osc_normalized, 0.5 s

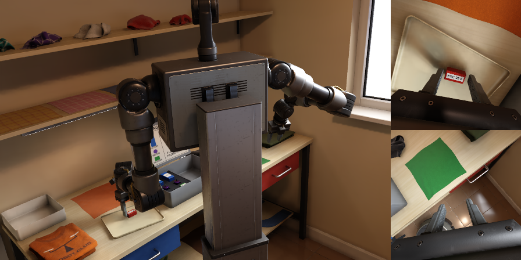R 428 -469 984, 43 0 -90, 0 -100 0, 46. L 363 299 809, 0 0 -100, 45 -89 0, 56. Base. Camera -1118 421 1746, 89 -27 -36, -32 -95 -7

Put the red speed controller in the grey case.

[0.000, 0.000, 0.000, 0.000, 0.000, 0.000, 0.15, -0.011, 0.001, -0.022, 0.000, 0.000, -0.072, 0.34, 0.000, 0.000, 0.000]
